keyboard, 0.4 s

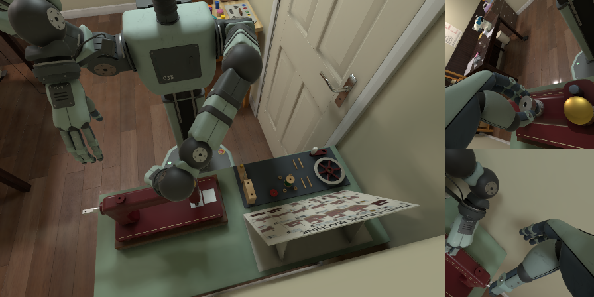R -250 371 261, 0 100 0, 24 0 -97, 81, tips 13 -10 103, 18 89 104, 3 90 105, -11 90 102. L -162 600 253, 0 100 0, 79 1 -61, 17, tips 12 -24 104, 21 -54 105, 5 -52 105, -8 -35 48. Base. Camera 849, 0 85 53, 100 0 0

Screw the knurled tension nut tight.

L> e4 x15 index 0 1 -1 ring 0 -1 -1
